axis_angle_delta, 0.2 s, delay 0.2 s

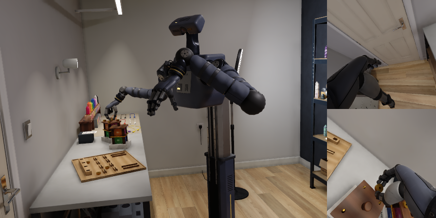R 220 -785 224, 2 0 -100, 92 -38 1, 18, tips 15 31 124, 24 63 125, 7 63 125, -10 42 56, -22 42 51. L 456 320 436, 0 0 -100, -100 0 0, 96, tips 15 12 123, 21 -106 124, 4 -106 125, -13 -107 122, -28 -104 102. Base. Camera 1071 1307 625, -52 -84 -16, -84 54 -6

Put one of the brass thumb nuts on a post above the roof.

right position: -3.3 -3.5 -1.2; rotation: -0.05 0.00 1.00 7.8; gripper: 0.3; thumb: 0.1 1.0 -0.3; index: -0.1 -0.5 -0.2; middle: 0.0 -0.5 -0.2; ring: -0.1 0.0 0.1; little: 0.0 0.0 0.0
left position: 0.0 0.0 0.0
base: 0.0 0.0 0.0
